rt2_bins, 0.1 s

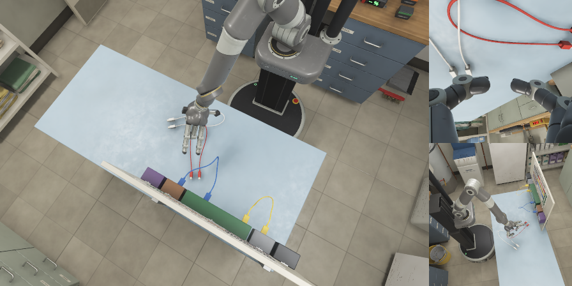R 546 -239 110, 41 -26 -87, 79 58 19, 29, tips 0 -27 158, 30 125 157, 0 25 160, -30 122 159. Base. Camera 822 112 1162, -25 -19 -95, -46 88 -6

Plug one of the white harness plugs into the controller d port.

0 130 125 130 141 117 98 206 128 128 128 128 128 128 128 128 128 128 128 128 128 128 128
